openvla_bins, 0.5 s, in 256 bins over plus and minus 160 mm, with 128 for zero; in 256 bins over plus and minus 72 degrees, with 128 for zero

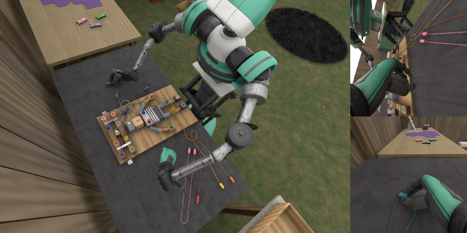R -422 -225 1115, -66 54 52, -37 -84 40, 1, tips 22 35 125, 21 59 126, 5 44 115, -9 33 67, -20 34 60. L -60 211 861, -47 17 87, -55 71 -44, 9, tips 21 -30 124, 21 -63 125, 5 -44 116, -9 -33 67, -20 -34 60. Base. Camera 928, 12 -46 -88

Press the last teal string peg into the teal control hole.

136 125 93 136 124 103 1 128 128 128 128 128 128 128 128 128 128 128 128 128 128 128 128 128 128 128 128 128 25 128 128 128 128 128 128 128 128 128 128 128 128 128 128 128 128 128 128
